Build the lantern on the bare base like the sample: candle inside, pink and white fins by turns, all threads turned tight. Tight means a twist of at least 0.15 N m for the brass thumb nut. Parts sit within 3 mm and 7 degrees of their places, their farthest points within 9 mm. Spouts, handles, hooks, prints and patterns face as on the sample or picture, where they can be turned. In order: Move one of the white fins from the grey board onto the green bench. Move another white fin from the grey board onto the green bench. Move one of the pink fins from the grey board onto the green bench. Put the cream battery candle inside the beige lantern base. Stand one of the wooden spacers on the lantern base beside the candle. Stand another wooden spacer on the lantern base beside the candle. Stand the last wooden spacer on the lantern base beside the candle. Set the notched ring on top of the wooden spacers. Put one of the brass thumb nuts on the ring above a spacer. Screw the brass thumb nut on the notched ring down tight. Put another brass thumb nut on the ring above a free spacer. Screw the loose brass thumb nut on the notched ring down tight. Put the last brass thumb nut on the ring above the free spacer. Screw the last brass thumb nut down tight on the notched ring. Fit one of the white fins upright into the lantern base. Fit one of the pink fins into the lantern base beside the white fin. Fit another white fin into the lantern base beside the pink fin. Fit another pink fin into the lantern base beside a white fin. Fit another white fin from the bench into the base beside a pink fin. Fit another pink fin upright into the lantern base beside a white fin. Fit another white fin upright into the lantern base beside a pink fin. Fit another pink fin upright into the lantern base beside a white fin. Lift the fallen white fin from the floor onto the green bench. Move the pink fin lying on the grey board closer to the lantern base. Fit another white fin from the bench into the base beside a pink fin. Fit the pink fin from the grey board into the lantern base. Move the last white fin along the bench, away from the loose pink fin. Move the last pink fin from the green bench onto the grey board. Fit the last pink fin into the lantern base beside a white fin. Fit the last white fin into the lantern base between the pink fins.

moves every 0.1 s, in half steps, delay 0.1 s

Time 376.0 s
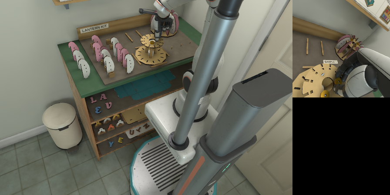C549 R526675530500600500520500598017t521547677i534586678m509584679r486557593l470555585e561559415

R501500498500580500500t501513496i499492498m500497497r500500496l501501496
R500500500501592498500t501512497m500495498r500500496l501501496
R500500500499600498500r500500496l501501496
R499498502498604499500r500500496l501501497
R500500500498608499500m500497499r500501496l501501497
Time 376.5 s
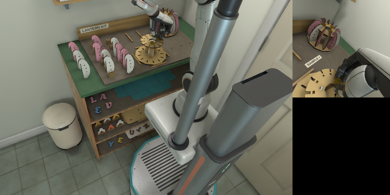C549 R526675530499600501585500553015t521548677i534585678m509583677r486557588l470557579e549564432

R500500500496610499500t502513497r500501496l500501497
R500500500496612499500
R502500501496612499500r499501496l500501497
R502500501498608501500t501507498i499496499m500498499r500500499l500500499
R502500501498596501500t500501500i500499500m500499500r500500501l500500501
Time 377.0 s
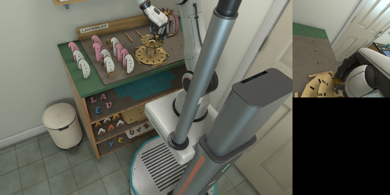C549 R525675530501600501589500455015t521548677i534585678m509584677r486558582l470558575e540578456

R502498499498570501500t500499500i500501500m500501500
R502500499498534501500t500499500i500502500m500502500r500500502
Rt500498500i500503500m500503500
Rt501498500i500503500m500503500
Rt501497499i500503500m500503500
